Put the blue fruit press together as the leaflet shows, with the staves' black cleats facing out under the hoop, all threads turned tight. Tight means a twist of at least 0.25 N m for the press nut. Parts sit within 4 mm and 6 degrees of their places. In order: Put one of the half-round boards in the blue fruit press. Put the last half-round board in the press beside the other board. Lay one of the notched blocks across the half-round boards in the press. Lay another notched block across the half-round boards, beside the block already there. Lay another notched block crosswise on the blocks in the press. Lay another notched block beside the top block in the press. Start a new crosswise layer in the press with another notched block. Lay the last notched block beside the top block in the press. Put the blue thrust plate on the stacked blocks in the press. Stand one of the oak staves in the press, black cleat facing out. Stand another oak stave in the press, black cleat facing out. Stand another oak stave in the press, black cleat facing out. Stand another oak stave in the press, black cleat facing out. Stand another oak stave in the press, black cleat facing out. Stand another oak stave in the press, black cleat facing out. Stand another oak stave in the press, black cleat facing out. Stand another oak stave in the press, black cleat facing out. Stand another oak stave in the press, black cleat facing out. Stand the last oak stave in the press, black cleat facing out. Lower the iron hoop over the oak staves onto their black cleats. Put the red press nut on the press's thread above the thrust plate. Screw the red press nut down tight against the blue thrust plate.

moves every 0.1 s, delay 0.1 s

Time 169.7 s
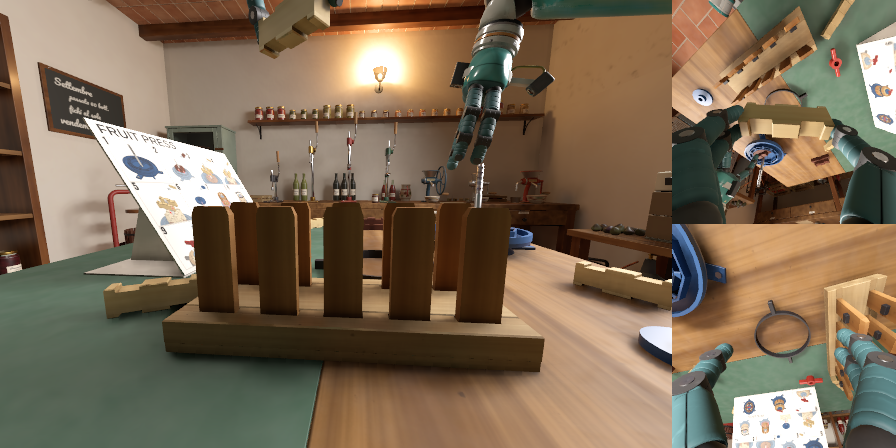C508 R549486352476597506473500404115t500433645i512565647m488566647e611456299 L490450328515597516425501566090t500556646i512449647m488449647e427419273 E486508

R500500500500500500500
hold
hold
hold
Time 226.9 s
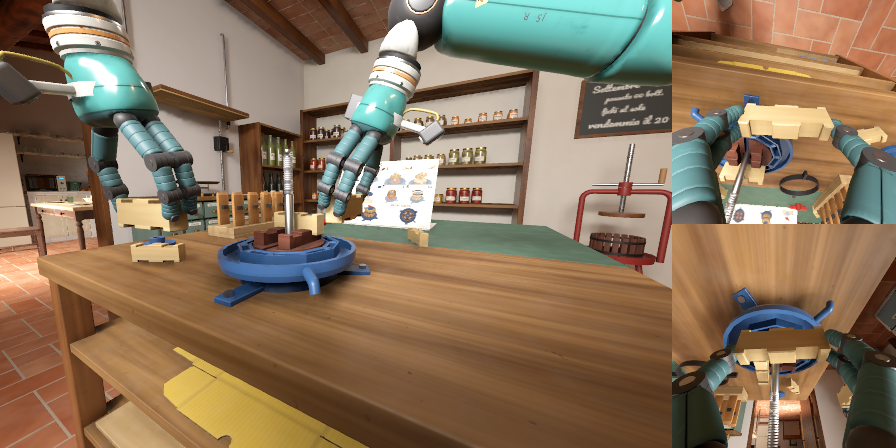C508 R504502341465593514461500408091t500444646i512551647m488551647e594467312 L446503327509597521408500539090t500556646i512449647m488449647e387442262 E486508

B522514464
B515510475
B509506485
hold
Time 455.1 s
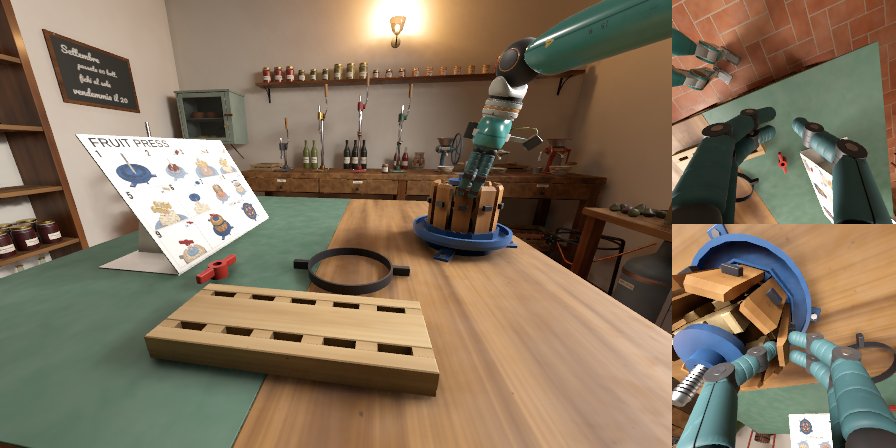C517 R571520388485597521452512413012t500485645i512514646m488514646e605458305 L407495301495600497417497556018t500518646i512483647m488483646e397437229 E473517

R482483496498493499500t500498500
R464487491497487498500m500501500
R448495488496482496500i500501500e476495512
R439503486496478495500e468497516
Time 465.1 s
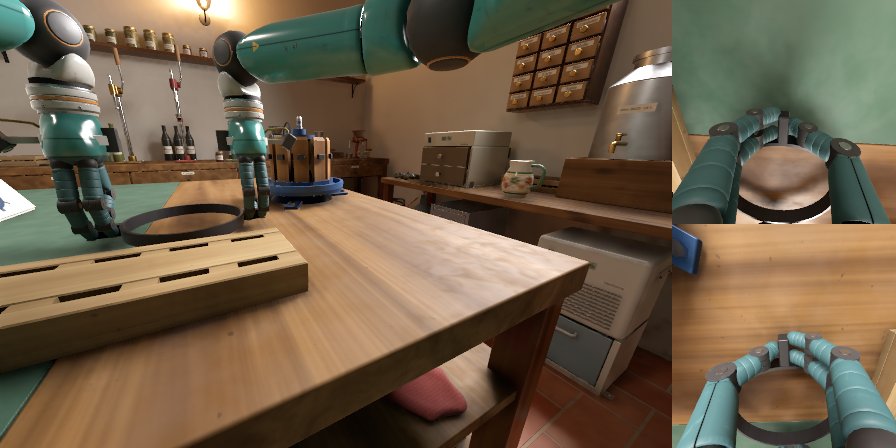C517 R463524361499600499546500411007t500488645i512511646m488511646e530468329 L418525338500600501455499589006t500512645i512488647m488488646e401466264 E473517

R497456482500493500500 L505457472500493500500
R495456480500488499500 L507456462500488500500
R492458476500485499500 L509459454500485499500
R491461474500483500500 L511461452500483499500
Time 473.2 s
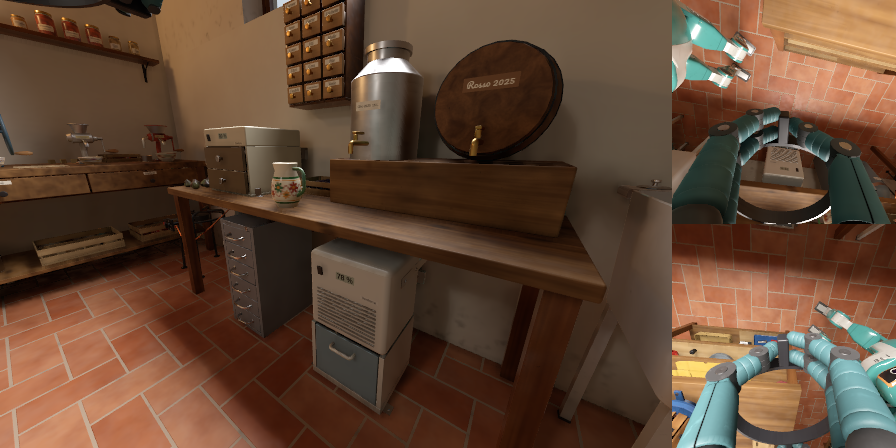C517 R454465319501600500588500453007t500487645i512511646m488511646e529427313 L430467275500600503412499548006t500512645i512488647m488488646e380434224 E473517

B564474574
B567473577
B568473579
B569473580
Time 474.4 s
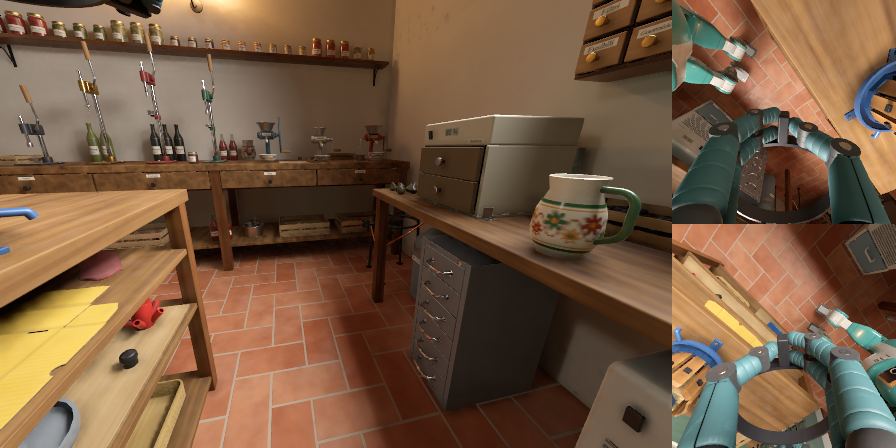C517 R454465320501600500588499453007t500487645i512511646m488511646e529427312 L430467275500600502412499548006t500512645i512488647m488488646e380433223 E473517

B562475573
B561475571
B559475569
B557476567
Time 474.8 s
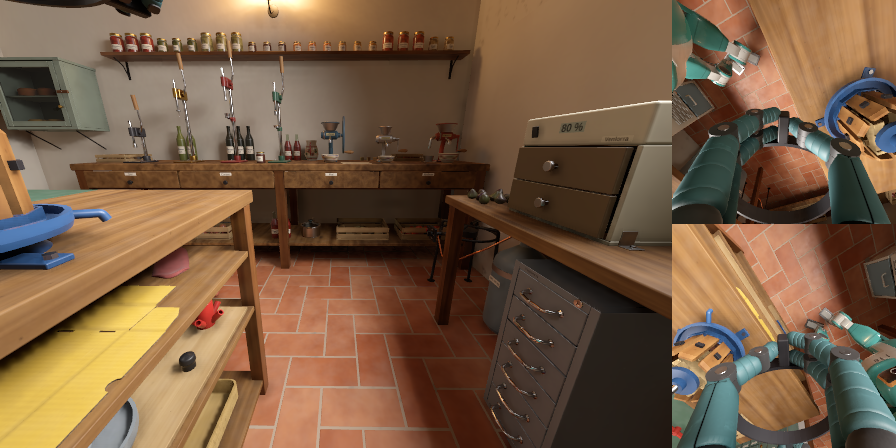C517 R454465319501600500588499453007t500487645i512511646m488511646e529427312 L430467275500600502412499548006t500512645i512488647m488488646e380433223 E473517

B554478563
B551479559
B547480555
B544481552
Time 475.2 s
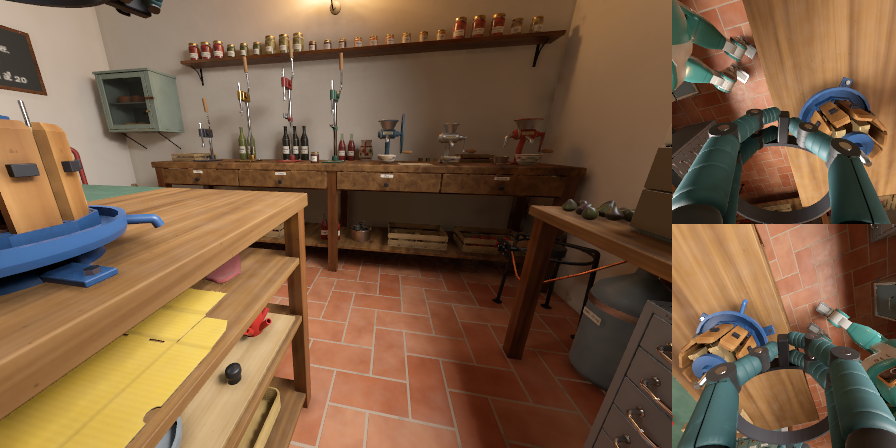C517 R454465319501600500588499453007t500487645i512511646m488511646e526427316 L430467275500600502412499548006t500512645i512488647m488488646e380433223 E473517

B540482548
B536484543
B532485538
B529487534
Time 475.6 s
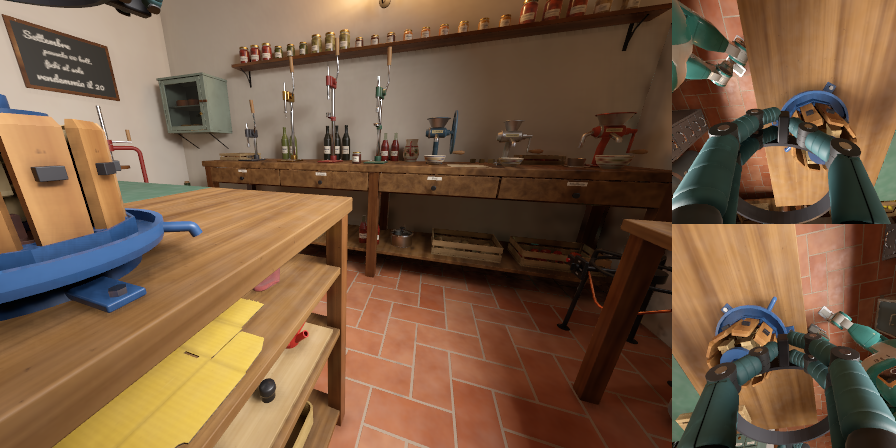C517 R454465320501600500588499453007t500487645i512511646m488511646e527427314 L430467275500600502412499548006t500512645i512488647m488488646e380433223 E473517

B525489529
B520491524
B516492519
B512494514
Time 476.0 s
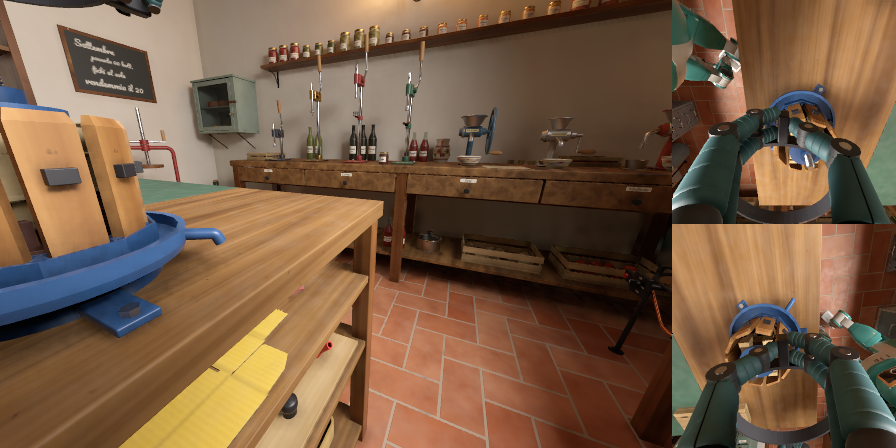C517 R454465320501600500588499453007t500487645i512511646m488511646e527427315 L430467275500600502412499548006t500512645i512488647m488488646e380433223 E473517

B507496509
B503499504
hold
hold
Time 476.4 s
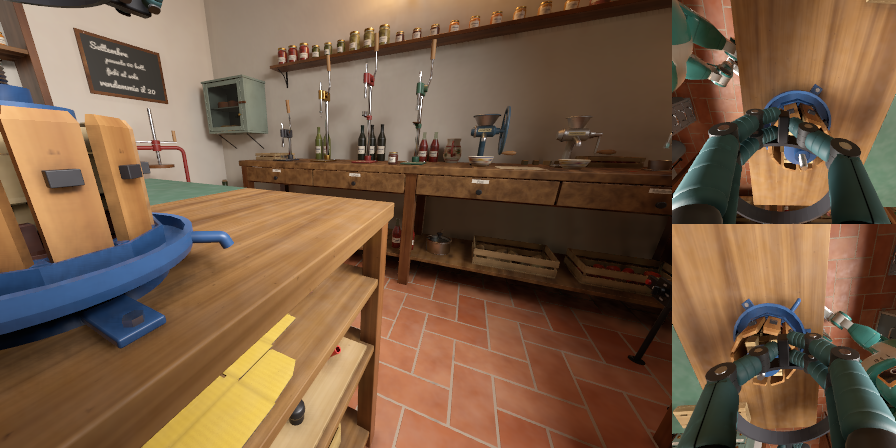C517 R454465320501600500588499453007t500487645i512511646m488511646e526427316 L430467275500600502412499548006t500512645i512488647m488488646e380433223 E473517

hold
hold
hold
hold
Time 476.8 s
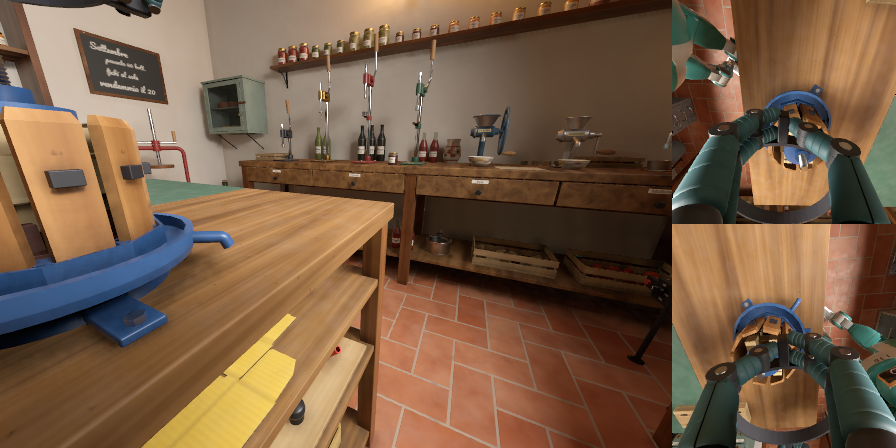C517 R454465319501600500588500453007t500487645i512511646m488511646e526427316 L430467275500600502412499548006t500512645i512488647m488488646e380434223 E473517

R498503502 L498503502
R494507507 L494507506
R487508515 L486508515
R481509521 L481508521
R482519519498500498500 L482517519498500498500
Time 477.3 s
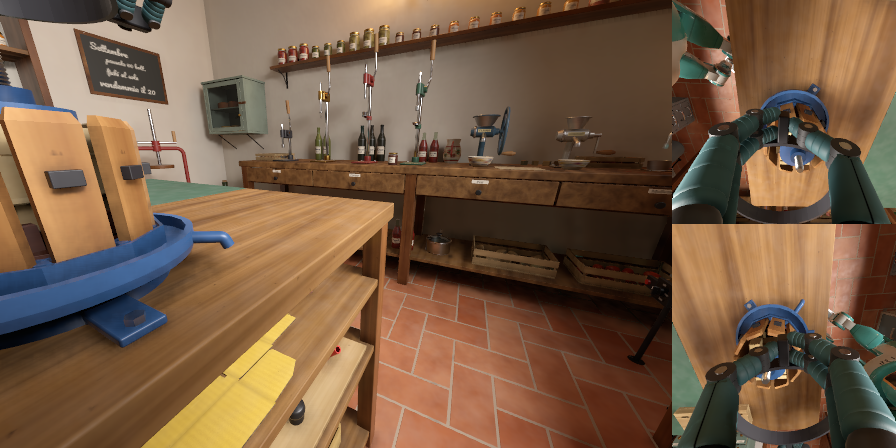C517 R451467323501600500588500453007t500487645i512511646m488511646e523429316 L427470278500600502412499548006t500512645i512488647m488488646e379435224 E473517

R488529514497500497500 L488527513496500497500
R494531508498500498500 L494529507
R497526504 L497525503
R500517501 L499517500
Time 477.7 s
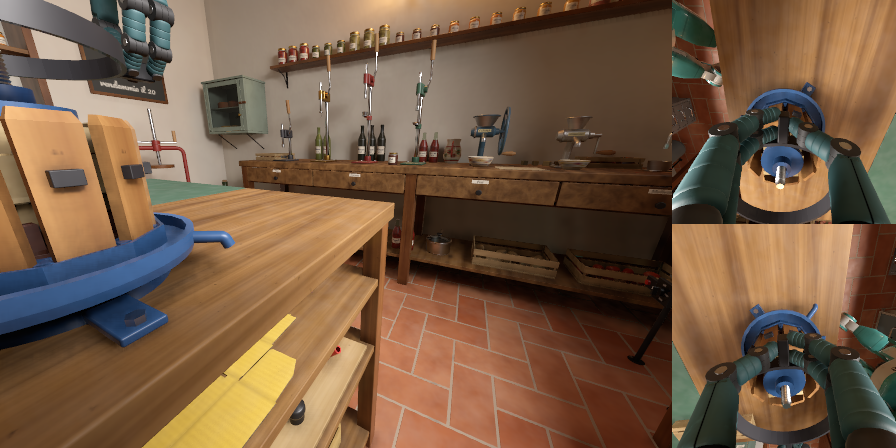C517 R446478329504600497588495453007t500487645i512511646m488511646e515436315 L422480284503600498412503548006t500512645i512488647m488488646e378441226 E473517

R500510500 L500510499
R500504500 L500505500
hold
R501500500 Lt500483492
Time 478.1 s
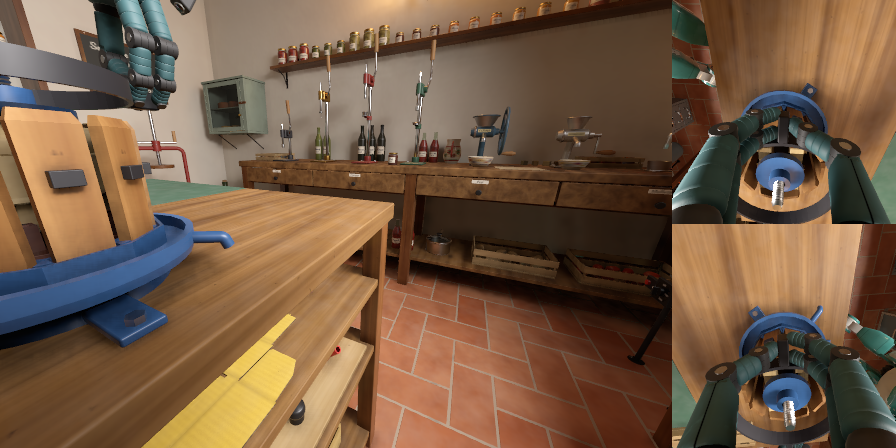C517 R445484329504600497588495453007t500487645i512511646m488511646e515439317 L421485285503600499412503548006t500512645i512488647m488488646e377443226 E473517

hold
hold
R500499500
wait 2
R501500500500499501500 L502500498500499501500
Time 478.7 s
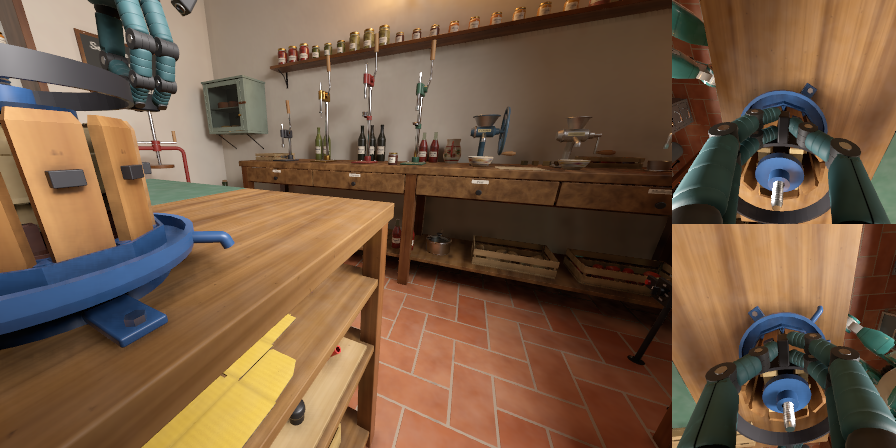C517 R445484329504600497588495453007t500487645i512511646m488511646e516439317 L421485285503600499412503548006t500512645i512488646m488488646e377443226 E473517

R502501501500498503500 L503500497500498502500
R502505502 L503505498500499502500
R502510502 L501510499
R501513501 L499513499
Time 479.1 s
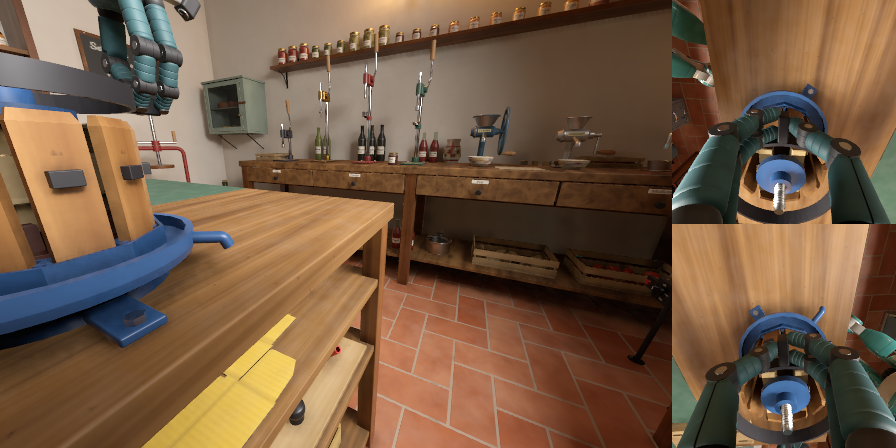C517 R446486330501600497589498454007t500487645i512511646m488511646e517439318 L422487284501600499412501547006t500512645i512488647m488488646e377443226 E473517

R501513501 L499513498499500500500
R501512501 L500512498
R501512501 L500512499
R501513502 L499513499
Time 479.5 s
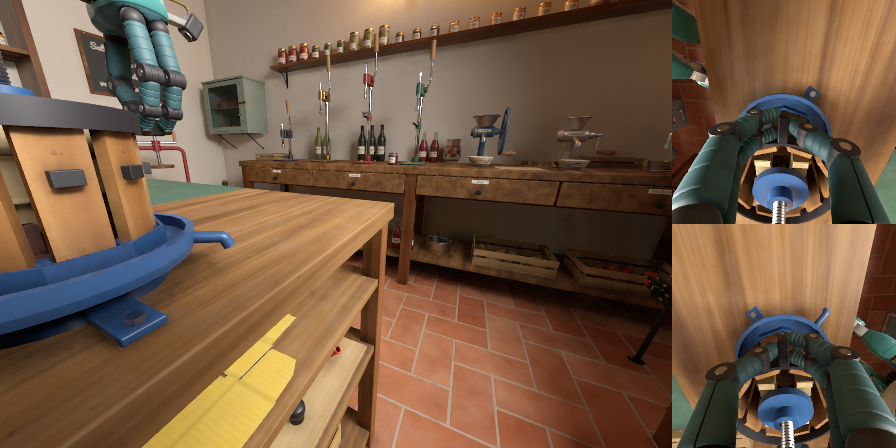C517 R446492329501600497589498454007t500487645i512511646m488511646e518442320 L422493284501600499412501547006t500512645i512488646m488488646e376446226 E473517

R501513502 L499513499
R501511501 L499511499e499501498
R501509501 L500509499
R501505501 L500505499
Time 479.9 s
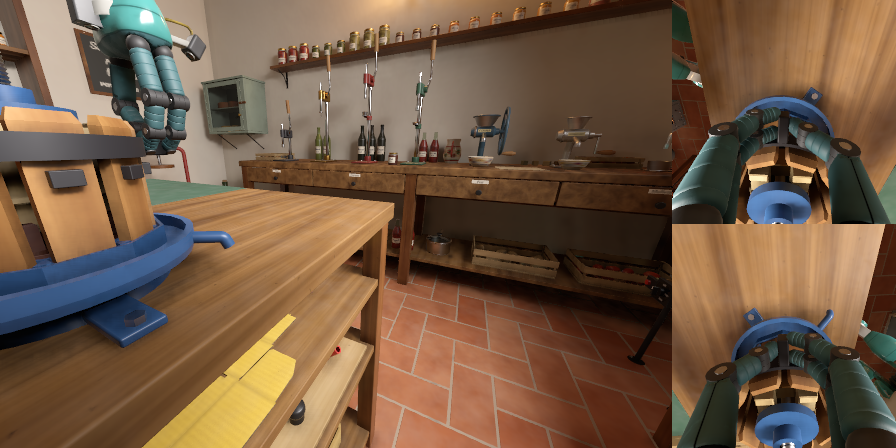C517 R446497329501600497589498454007t500487645i512511646m488511646e519444321 L422498284501600499412501547006t500512645i512488646m488488646e376447226 E473517

R501502501 L500503499
hold
R501500501
hold
hold
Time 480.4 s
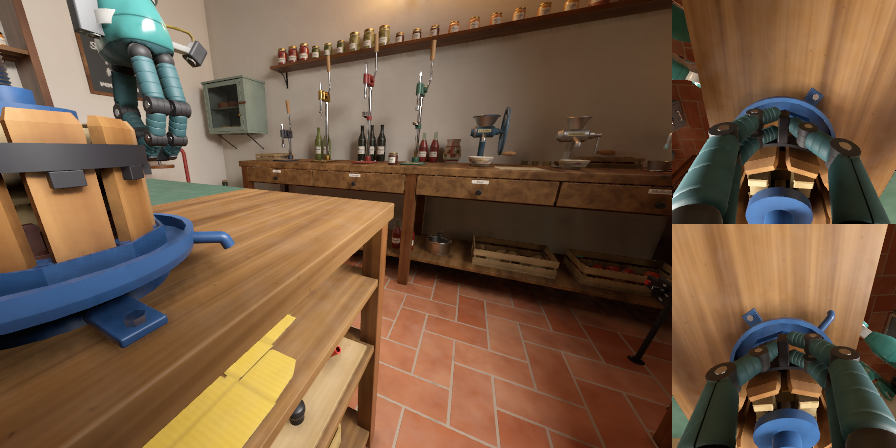C517 R446498329501600497589498454007t500487645i512511646m488511646e519445321 L422499284501600499412501547007t500512645i512488647m488488646e376447226 E473517

Rt500511496i500488495m500488495 L499500499t500487495i500512495m500510496
Rt500504499i500496499m500496499 Lt500496499i500504499m500504499
Rt500499500i500501500m500501500 Lt500501500i500499500m500499500
Rt500498500i500502500m500502500 L500499499t500502500i500498500m500498500
R500498502t500497500i500503500m500503500 L500498499t500503499i500497499m500497499
R500496501t500496500i500504500m500504500 L500496500t500503499i500496499m500496499
R500490499t500488500i500512500m500513500 L500490500t500512500i500488500m500488501
R502483500i500512500 L499483500500499500500t500512500i500488500m500489501
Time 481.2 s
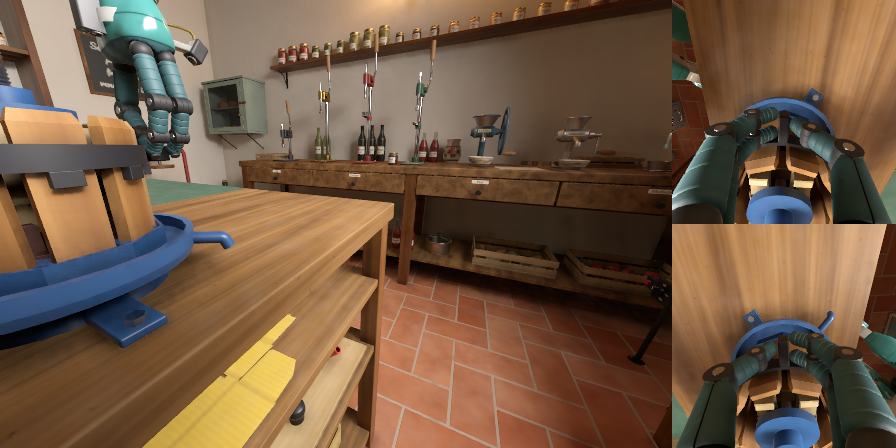C517 R446497330501600497589498454014t500483646i512514646m488514647e519445321 L422498284501600498412501547013t500516645i512485646m488485646e376447226 E473517

R509476504m500510500 L495472501502495500500
R521476508 L489465502504490499500m500496500
R538489514 L475466505508477498500m500498500
R552505518501500500500 L461473507512464497500
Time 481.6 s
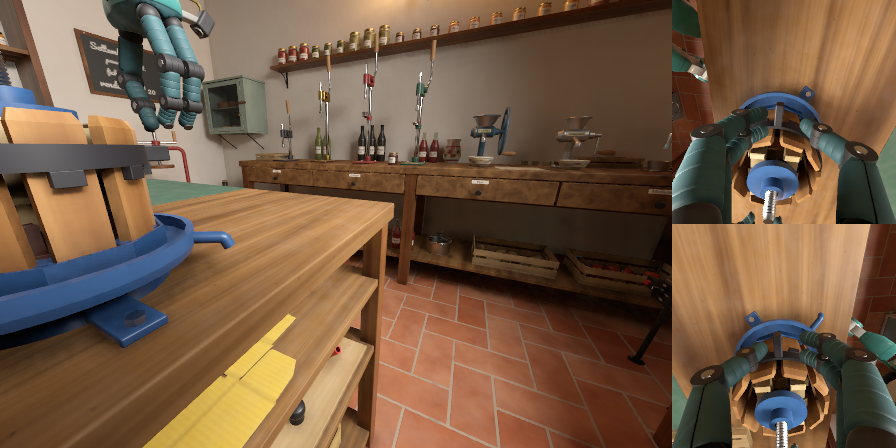C517 R450488332501600497589498454036t500473646i512525646m488526647e523440321 L420487285501600502408501540036t500527645i512474646m488475647e376443224 E473517

R559514521 L454476509515458499500
R558515521e559505511 L455478509516458502500
R557515521501500500500e556504506 L459480508514462504500e499493478
R554514519e552505502 L465483507511467504500
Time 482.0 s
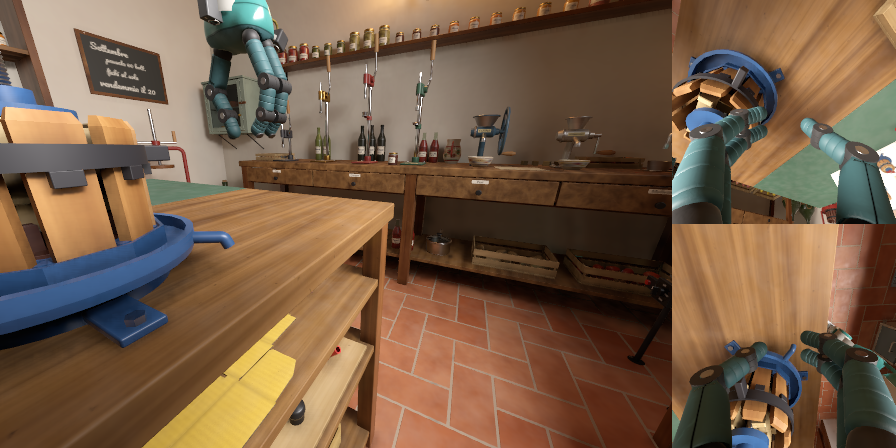C517 R474492340500600499589499454037t500472646i512526646m488526647e547442328 L401475289496597523402500482037t500528645i512473646m488474647e374441210 E473517

R548513517e543504499 L471486507509473505500
R537511513500500500500 L478490506507479505500
R525507509 L485493504505485504500
R516504506 L490495502503490503500
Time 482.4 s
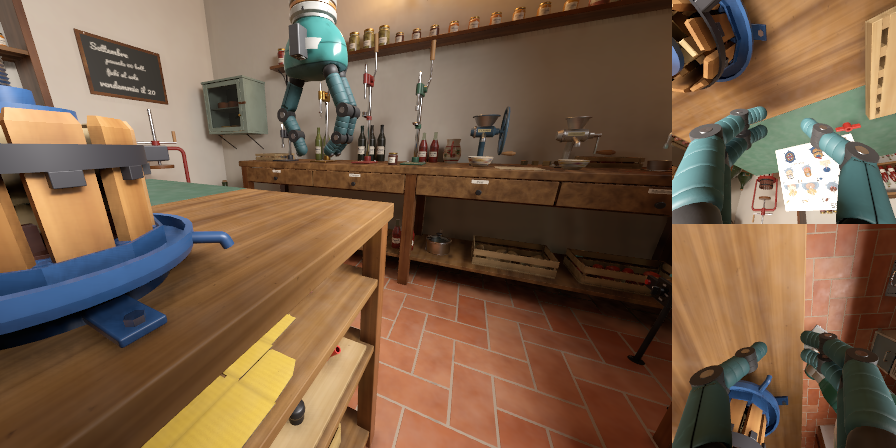C517 R495498348500600500589500454037t500472646i512526646m488526647e567444328 L388469292479593531417500444037t500528645i512473646m488474647e374439207 E473517

R508502503
hold
L500500500500500500500
hold
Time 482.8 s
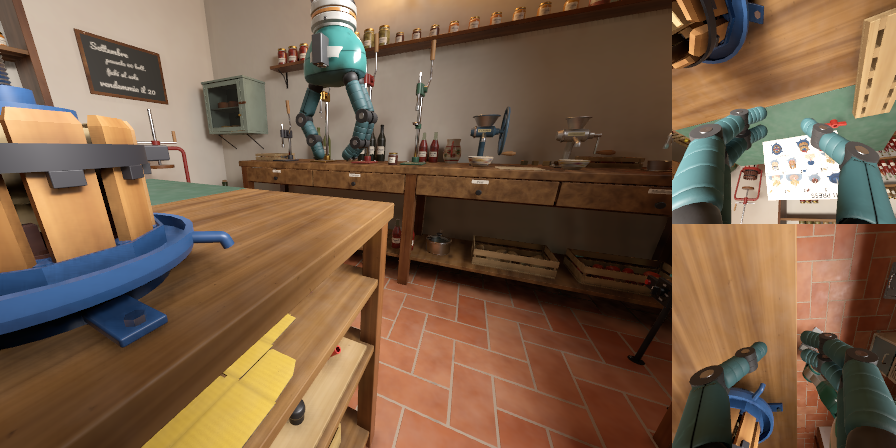C517 R499499349500600500589500454037t500472646i512526646m488526647e571444328 L385468293474591532423500436037t500528645i512473646m488474647e374438208 E473517

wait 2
B498501498
B494503493
B489505486
B483508479
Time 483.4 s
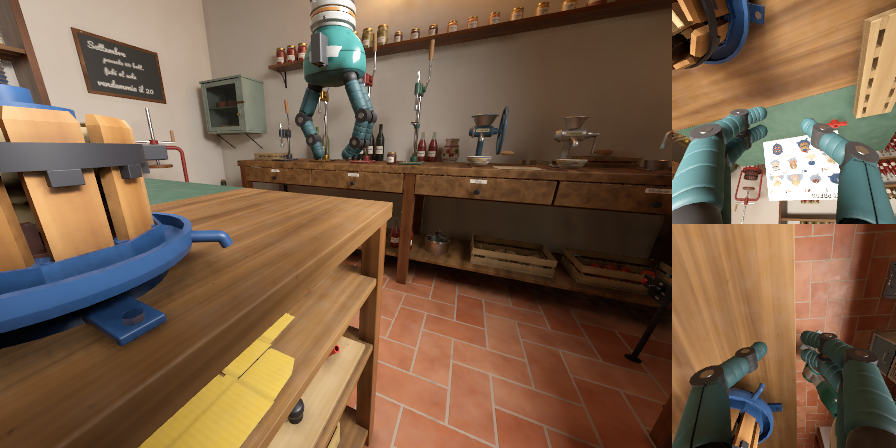C517 R499499349500600500589500454037t500472646i512526646m488526647e571444327 L385468293474591531423500436037t500528645i512473646m488474647e374438207 E473517

B477511471
B471514464
B466517458
B461520452
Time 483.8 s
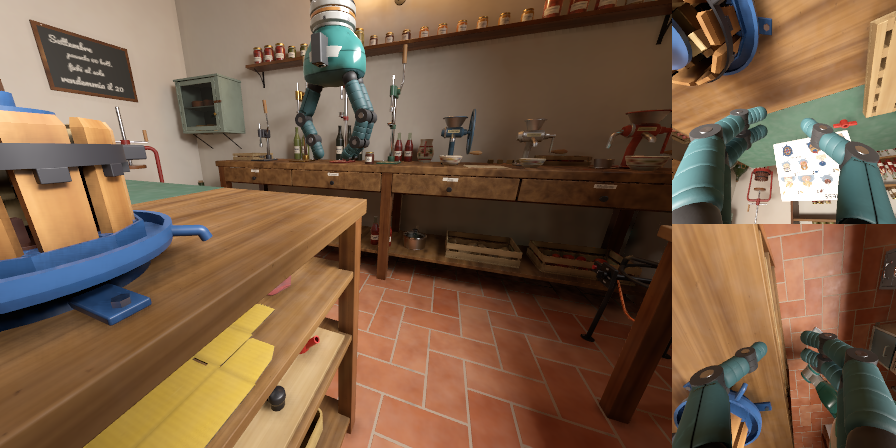C517 R499499349500600500589500454037t500472646i512526646m488526647e571444327 L385468293474591531423500436037t500528645i512473646m488474647e374438208 E473517

B457523446
B453526440
B449528435
B446529431
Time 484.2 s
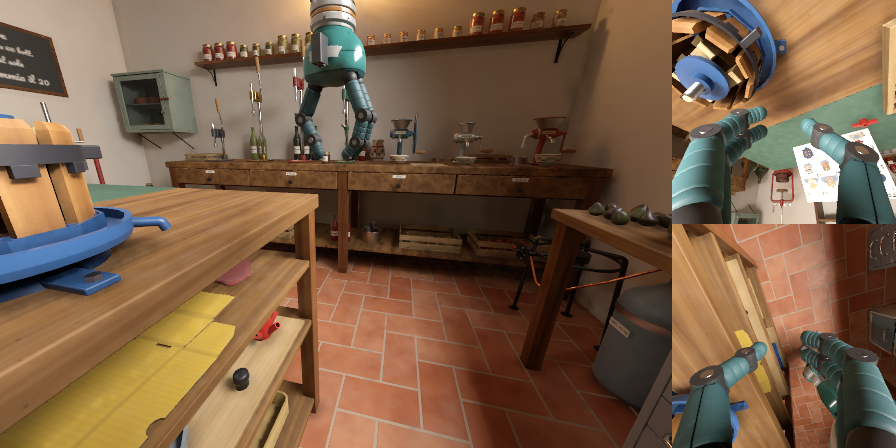C517 R499499349500600500589500454037t500472646i512526646m488526647e571444327 L385468293474591531423500436037t500528645i512473646m488474647e374438208 E473517

B443531427
B441532424
B438534422
B437534420
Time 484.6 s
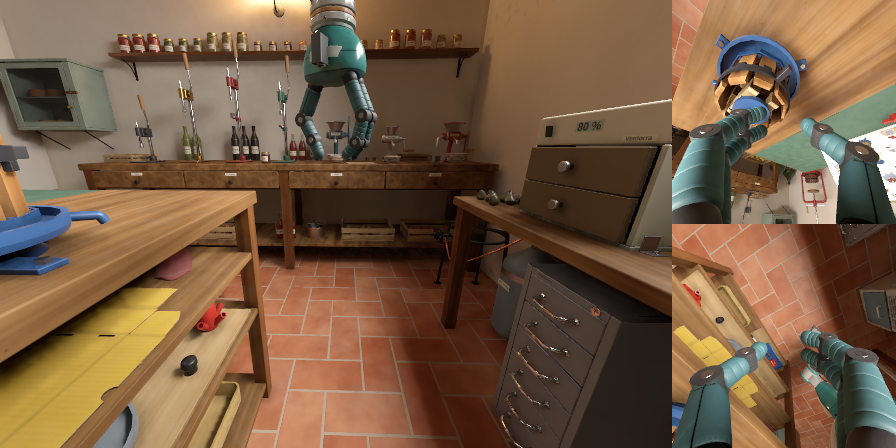C517 R499499349500600500589500454037t500472646i512526646m488526647e571444328 L385468293474591531423500436037t500528645i512473646m488474647e374438208 E473517

B437535419
B437535419
B437535419
B437535419
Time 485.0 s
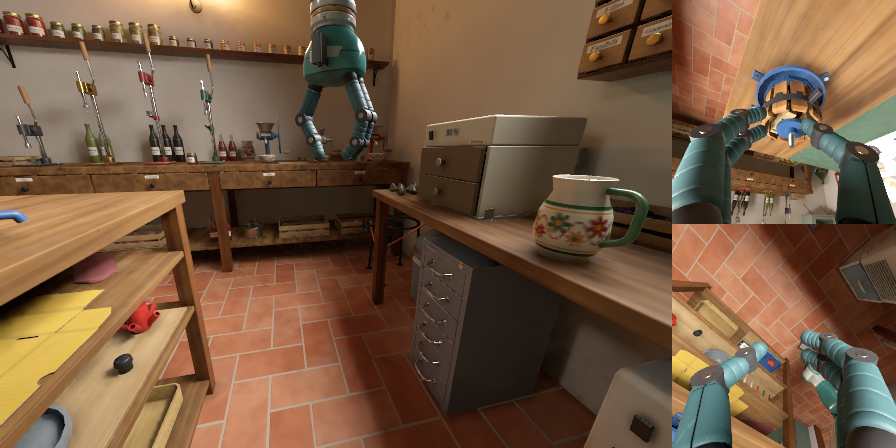C517 R499499349500600500589500454037t500472646i512526646m488526647e574444322 L385468293474591531423500436037t500528645i512473646m488474647e374438208 E473517

B439534422
B441533425
B443531428
R499501501 B446529432
